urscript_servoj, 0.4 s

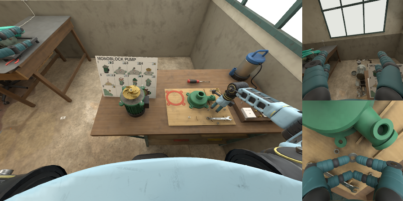R joints 32 67 -53 73 -104 67 -125, 432 -497 30, 0 0 -100, 59 -80 0, 11, tips 19 -13 109, 19 14 109, -19 6 108, -19 -7 108. L joints -7 48 47 137 -128 60 -83, 477 425 528, 100 4 -7, 3 -99 -14, 112, tips 19 66 131, 19 -66 131, -19 -66 131, -19 66 131. Torso joints 769. Base. Camera 122 -6 675, 53 -4 -84, -8 -100 0
servoj([0.5555, 1.1670, -0.9258, 1.2738, -1.8220, 1.1648, -2.1735]) # right
rq_move(231) # right
set_thumb([0.019, -0.013, 0.109]) # right
set_index([0.019, 0.014, 0.109]) # right
set_middle([-0.019, 0.006, 0.108]) # right
set_ring([-0.019, -0.007, 0.108]) # right
servoj([-0.1302, 0.8291, 0.8221, 2.3900, -2.2293, 1.0391, -1.4482]) # left
rq_move(0) # left
set_thumb([0.019, 0.066, 0.131]) # left
set_index([0.019, -0.066, 0.131]) # left
set_middle([-0.019, -0.066, 0.131]) # left
set_ring([-0.019, 0.066, 0.131]) # left
set_torso([0.769])
set_base([0.000, 0.000, 0.0000])

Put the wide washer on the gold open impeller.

servoj([0.6364, 1.2275, -0.8855, 1.4232, -1.8004, 1.3040, -2.1089]) # right
rq_move(248) # right
set_thumb([0.019, -0.010, 0.108]) # right
set_index([0.019, 0.009, 0.107]) # right
set_middle([-0.019, 0.005, 0.107]) # right
set_ring([-0.019, -0.005, 0.107]) # right
set_base([0.000, 0.000, -0.0004])
